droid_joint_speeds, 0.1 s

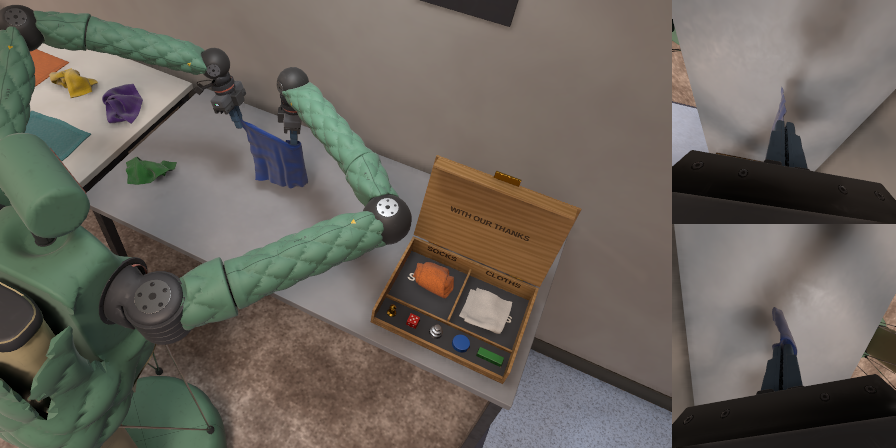R joints 100 46 -90 103 -82 95 -55, 778 -206 1077, 0 0 -100, -93 -38 0, 2. L joints 119 27 -117 100 -57 59 -31, 772 -18 1072, 0 -29 -96, 100 -1 0, 2. Torso joints 624. Base. Camera -353 -814 2258, 58 23 -78, 42 -91 4

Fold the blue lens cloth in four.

[-0.04, -0.03, 0.03, -0.10, -0.03, 0.03, -0.79, 1.00, -0.03, -0.05, 0.01, -0.10, 0.02, 0.02, -0.05, 1.00, 0.004, 0.000, 0.000, 0.00]
